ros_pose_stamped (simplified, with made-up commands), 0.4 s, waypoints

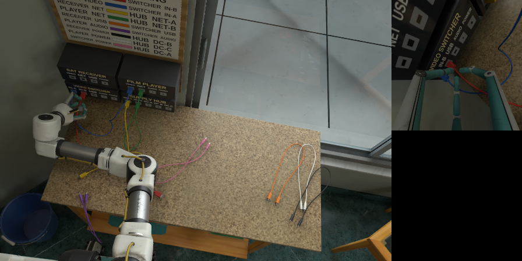R 690 167 187, 74 -4 -67, -67 3 -74, 17, tips 0 -15 200, 13 7 199, -13 7 199. Base. Camera 21 -298 1419, 45 -3 -89, 11 -99 8
pose: {position: {x: 0.6905, y: 0.1669, z: 0.1871}, orientation: {x: -0.630, y: 0.661, z: -0.296, w: 0.280}}
gripper: {position: 0.0165}
thumb: {thumb_x: 0.0000, thumb_y: -0.0151, thumb_z: 0.1997}
index: {index_x: 0.0126, index_y: 0.0071, index_z: 0.1995}
middle: {middle_x: -0.0127, middle_y: 0.0071, middle_z: 0.1994}
base: {forward: 0.0000, left: 0.0000, turn_left: 0.000}

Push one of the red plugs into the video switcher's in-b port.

pose: {position: {x: 0.7047, y: 0.1650, z: 0.1874}, orientation: {x: -0.630, y: 0.661, z: -0.296, w: 0.280}}
gripper: {position: 0.0169}
thumb: {thumb_x: 0.0000, thumb_y: -0.0147, thumb_z: 0.1996}
index: {index_x: 0.0128, index_y: 0.0071, index_z: 0.1994}
middle: {middle_x: -0.0130, middle_y: 0.0071, middle_z: 0.1993}
base: {forward: 0.0000, left: 0.0001, turn_left: 0.000}
